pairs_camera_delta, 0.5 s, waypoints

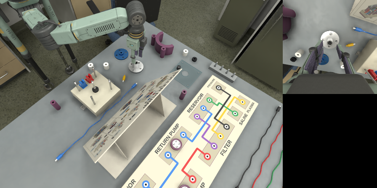R -27 -185 886, -2 47 88, -43 79 -44, 41. Base. Camera 783, 3 -47 -88

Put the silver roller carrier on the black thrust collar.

position x=-2 y=+27 z=+48
